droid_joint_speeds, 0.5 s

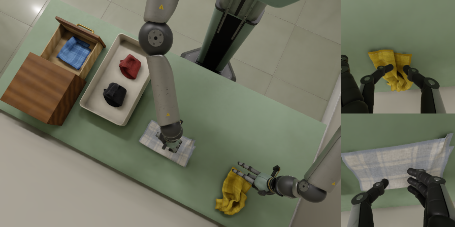R joints 65 -5 -106 35 -53 -12 44, 641 -14 836, 22 -1 -98, 6 100 1, 42, tips 0 -31 145, 23 29 147, 0 29 147, -23 29 147. L joints 53 42 -69 47 -54 -9 -25, 628 427 849, 22 -9 -97, 32 95 -2, 21, tips 0 20 145, 23 -103 129, 0 -18 147, -23 -103 129. Torso joints 909. Base. Camera 622 -5 1783, -12 -6 -99, -46 89 0

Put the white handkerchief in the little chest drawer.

[-0.01, -0.07, -0.03, -0.14, 0.02, 0.07, -0.11, 0.67, 0.000, 0.000, 0.000, 0.000, 0.000, 0.000, 0.000, 0.000, 0.000, 0.000, 0.000, 0.000, 0.02, -0.03, -0.02, -0.08, -0.01, 0.03, -0.04, 0.83, 0.000, 0.000, 0.000, 0.000, 0.000, 0.000, 0.000, 0.000, 0.000, 0.000, 0.000, 0.000, 0.000, 0.000, 0.000, 0.000]
